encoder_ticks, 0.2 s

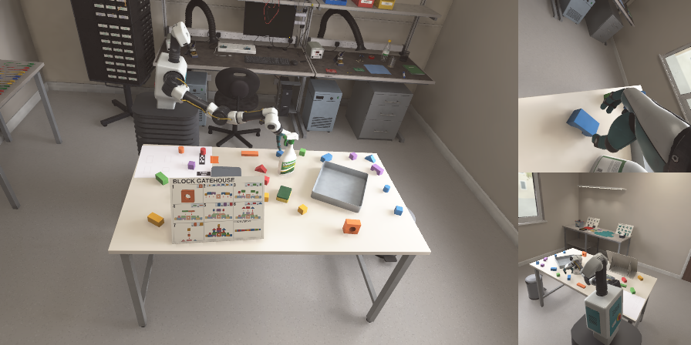R joints 72 20 46 32 -78 -59, 723 -390 84, 17 -19 -97, 76 65 0, 51, tips 15 14 124, 24 80 125, 6 80 125, -10 40 66, -21 39 60. Torso joints 230. Base. Camera 347 -2055 1256, 11 76 -63, 99 -7 10
2867,2272,2566,2411,1164,1379,51,15,14,124,24,80,125,6,80,125,-10,40,66,-21,39,60,230,0,0,2048

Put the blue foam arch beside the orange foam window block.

2870,2272,2561,2412,1165,1376,51,15,13,125,24,79,125,6,80,125,-10,40,67,-21,39,60,230,0,0,2048
